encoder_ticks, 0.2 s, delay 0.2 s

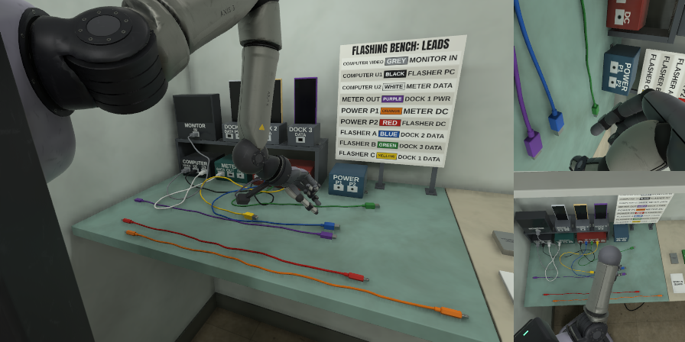R joints 134 42 -34 134 17 67 -52, 228 -476 74, -34 -60 -73, 87 -49 0, 16, tips 13 19 105, 13 59 105, 6 37 62, -8 34 55. Torso joints 810. Base. Camera -330 -268 362, 94 -13 -33, -16 -99 -5
3574,2529,1658,3578,2236,2811,1460,16,13,19,105,13,59,105,6,37,62,-8,34,55,810,0,0,2048

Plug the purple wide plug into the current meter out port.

3538,2569,1664,3546,2250,2820,1472,16,13,20,105,13,60,105,6,36,61,-8,34,55,810,0,0,2048
